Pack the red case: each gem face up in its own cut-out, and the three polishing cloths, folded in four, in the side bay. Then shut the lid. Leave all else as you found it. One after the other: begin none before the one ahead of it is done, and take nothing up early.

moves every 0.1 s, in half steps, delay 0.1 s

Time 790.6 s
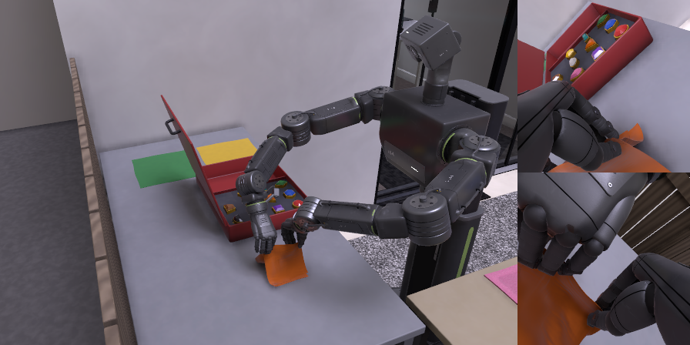C531 R504713498500600499537499407000t512528605i514541605m503540606r489538603l476540592e530655581 L526713506500600501537501407000t513475604i518463604m503462605r489462603l477460592e591648444

hold
hold
R501490502 L503490500
R501478502 L503478500
R501466502 L503466500
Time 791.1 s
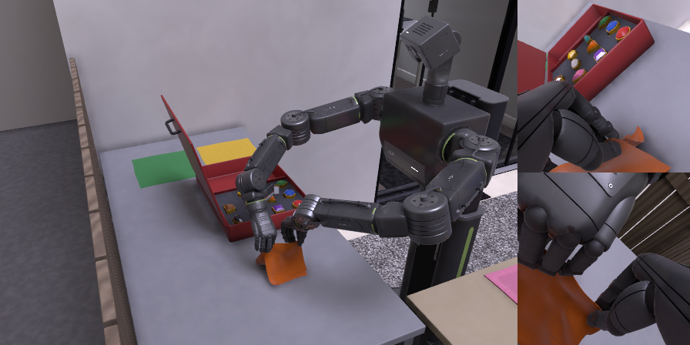C531 R504712498500600499537499407000t512528605i514541605m503540606r489538603l476540592e529655581 L526712506500600501537501407000t513475604i518463604m503462605r489462603l477460592e591647443

R503460500 L503458500
R503454500 L501454502e500468497
R503450500 L501452502e502468499
R503448500 L501450502
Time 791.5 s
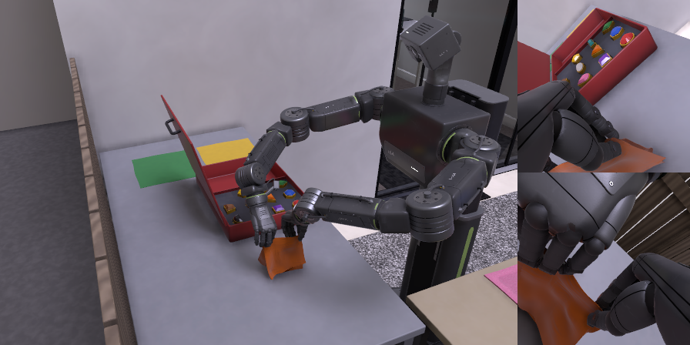C531 R504706498500600499537499407000t512528605i514541605m503540606r489538603l476540592e529651582 L526706506500600502537502407000t513475604i518463604m503462605r489462603l477460592e592643443

R501450502 L503450500
R502462503 L503462500
L503478500
hold
